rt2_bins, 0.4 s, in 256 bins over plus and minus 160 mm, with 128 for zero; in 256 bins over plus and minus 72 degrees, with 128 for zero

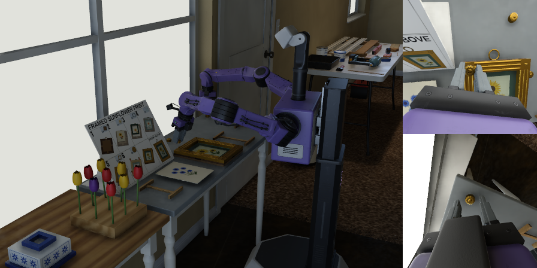R 631 -460 33, 0 1 -100, -90 -43 0, 45. L 567 157 84, 32 -14 -94, -37 -93 1, 24. Base. Camera -247 2170 881, 31 -89 -34, -94 -33 0

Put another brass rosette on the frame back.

0 128 128 117 128 128 128 134 128 128 128 128 128 128 220 128 128 128
